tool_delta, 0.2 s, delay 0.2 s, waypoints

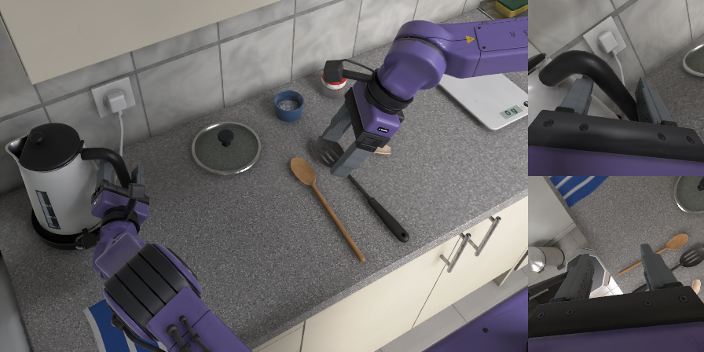R 120 672 580, -44 90 -4, -9 0 100, 66. L -279 850 689, -15 5 99, 76 64 8, 58. Camera 992, 0 79 62, 100 0 0

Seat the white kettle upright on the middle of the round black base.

R499498499500500500499 L509505490494505503496
